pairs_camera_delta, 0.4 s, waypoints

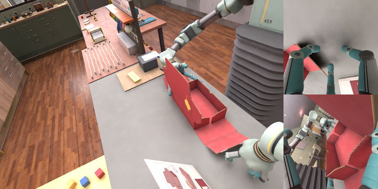R 229 -61 794, 33 68 -66, 19 63 75, 142, tips 0 -101 133, 90 51 134, -90 51 133. L 363 236 550, 15 53 84, 34 77 -55, 65, tips 0 41 147, 35 -20 147, -35 -20 147. Base. Camera 650, -23 -70 -68

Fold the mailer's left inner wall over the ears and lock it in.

R: position x=+0 y=+0 z=+0 thumb thumb_x=+0 thumb_y=+0 thumb_z=+0 index index_x=-4 index_y=-1 index_z=+3 middle middle_x=+4 middle_y=-1 middle_z=+3 | L: position x=+1 y=-1 z=-1 grip=+1 thumb thumb_x=+0 thumb_y=+1 thumb_z=-1 index index_x=+0 index_y=+0 index_z=+0 middle middle_x=+0 middle_y=+0 middle_z=+0 | base forward=+0 left=+0 turn_left=+0.0
